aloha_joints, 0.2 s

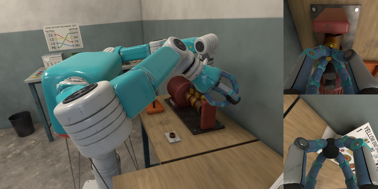R joints 87 82 -59 125 -119 76 -36, 534 -293 275, 79 -3 -62, 14 -97 22, 23, tips 0 -17 121, 17 0 122, 0 19 122, -19 0 122. L joints 107 6 -67 42 -94 103 -62, 534 -36 180, 7 13 -99, -48 -87 -14, 4, tips 0 5 123, 8 0 123, 0 -12 125, -8 0 123. Torso joints 339. Base. Camera 320 -767 505, -8 91 -40, 100 6 -8
[1.865, 0.108, -1.171, 0.739, -1.643, 1.794, -1.079, 0.03, 0.000, 0.005, 0.123, 0.008, 0.000, 0.123, 0.000, -0.012, 0.125, -0.008, 0.000, 0.123, 1.515, 1.424, -1.031, 2.181, -2.070, 1.335, -0.622, 0.19, 0.000, -0.017, 0.121, 0.017, 0.000, 0.122, 0.000, 0.019, 0.122, -0.019, 0.000, 0.122, 0.339, 0.000, 0.000, 0.000]

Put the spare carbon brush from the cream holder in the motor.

[1.865, 0.108, -1.171, 0.739, -1.643, 1.794, -1.079, 0.04, 0.000, 0.007, 0.123, 0.009, 0.000, 0.123, 0.000, -0.013, 0.125, -0.009, 0.000, 0.123, 1.515, 1.424, -1.031, 2.181, -2.070, 1.335, -0.622, 0.06, -0.001, -0.004, 0.114, -0.002, 0.003, 0.111, -0.006, -0.008, 0.105, 0.010, 0.003, 0.103, 0.339, 0.000, 0.000, 0.000]
